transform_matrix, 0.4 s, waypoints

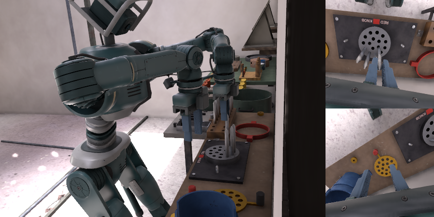R 374 -232 199, 1 0 -100, 30 95 0, 44. L 423 23 160, 0 1 -100, 14 99 1, 11. Base. Camera 585 -1039 540, -33 90 -30, 94 32 -8
right matrix: -0.955 0.297 0.008 0.374 0.297 0.955 0.000 -0.232 -0.008 0.002 -1.000 0.199; gripper: 0.044
left matrix: -0.991 0.136 -0.003 0.423 0.136 0.991 0.015 0.023 0.005 0.014 -1.000 0.160; gripper: 0.011
base: 0.000 0.000 0.000

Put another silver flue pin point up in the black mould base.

right matrix: -0.955 0.297 0.009 0.373 0.297 0.955 0.001 -0.232 -0.008 0.003 -1.000 0.200
left matrix: -0.991 0.135 0.002 0.423 0.135 0.991 0.016 0.000 0.000 0.016 -1.000 0.156; gripper: 0.000
